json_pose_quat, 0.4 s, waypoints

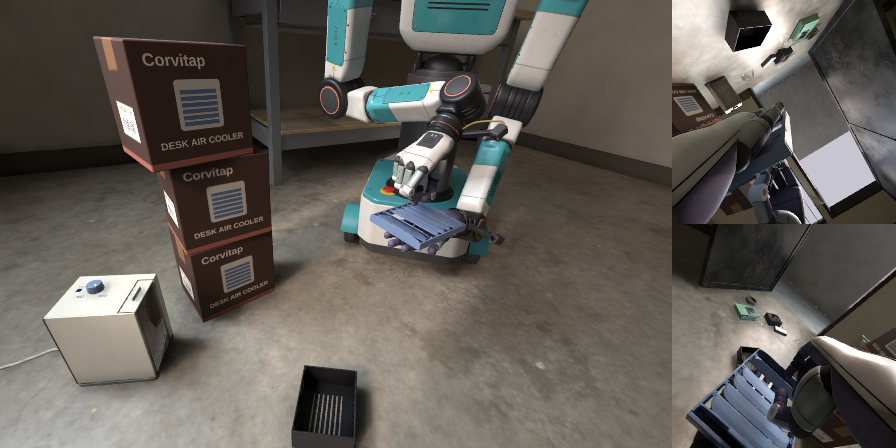R 353 -15 322, 11 -5 -99, 84 -53 12, 5, tips 18 31 104, 18 65 105, 7 36 87, -9 31 78, -18 32 70. L 366 19 332, 47 -21 86, -62 62 49, 26, tips 55 -104 74, 27 -140 93, 4 -151 96, -17 -142 92, -40 -120 81. Camera 919 -44 575, -85 -19 -49, -24 97 5
{"right": {"position": [0.353, -0.015, 0.322], "rotation": [0.048, 0.874, 0.482, 0.038], "gripper": 0.005, "thumb": [0.018, 0.031, 0.104], "index": [0.018, 0.065, 0.105], "middle": [0.007, 0.036, 0.087], "ring": [-0.009, 0.031, 0.078], "little": [-0.018, 0.032, 0.070]}, "left": {"position": [0.366, 0.019, 0.332], "rotation": [0.881, 0.198, 0.180, 0.390], "gripper": 0.026, "thumb": [0.055, -0.104, 0.074], "index": [0.027, -0.140, 0.093], "middle": [0.004, -0.151, 0.096], "ring": [-0.017, -0.142, 0.092], "little": [-0.040, -0.120, 0.081]}}

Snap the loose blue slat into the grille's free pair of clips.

{"right": {"position": [0.353, -0.015, 0.326], "rotation": [0.068, 0.862, 0.501, 0.045], "gripper": 0.004, "thumb": [0.017, 0.031, 0.104], "index": [0.018, 0.064, 0.105], "middle": [0.006, 0.037, 0.087], "ring": [-0.008, 0.031, 0.077]}, "left": {"middle": [0.004, -0.150, 0.097], "ring": [-0.018, -0.141, 0.093]}}
